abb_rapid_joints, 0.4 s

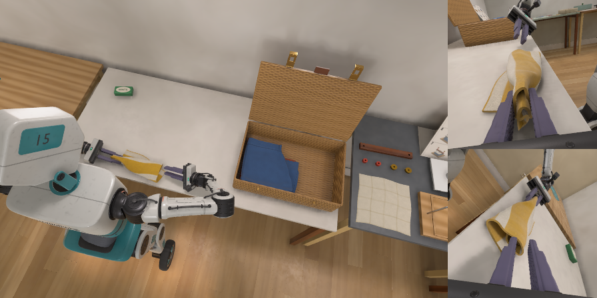R joints 77 75 -133 101 9 46 165, 336 -204 69, 18 93 -33, 69 12 71, 21. L joints 30 52 -70 88 -32 50 -117, 355 81 23, -3 -96 -28, -100 3 0, 23. Torso joints 386. Base. Camera -125 -568 1412, 43 7 -90, 21 -98 3
T_ROB_R: MoveAbsJ [77.5,75.2,-132.9,101.3,9.1,46.0,165.2], vmax, fine, tool0;
T_ROB_R: g_MoveTo 20.5;
T_ROB_L: MoveAbsJ [29.6,52.4,-70.5,87.8,-32.2,50.1,-116.6], vmax, fine, tool0;
T_ROB_L: g_MoveTo 23.3;
Set_torso [385.9];
Set_base [0.0,0.0,0.0];

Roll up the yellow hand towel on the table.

T_ROB_R: MoveAbsJ [81.2,73.5,-132.4,100.2,0.5,47.5,162.8], vmax, fine, tool0;
T_ROB_L: MoveAbsJ [29.6,52.4,-70.5,87.7,-32.2,50.1,-116.6], vmax, fine, tool0;
T_ROB_L: g_MoveTo 21.7;
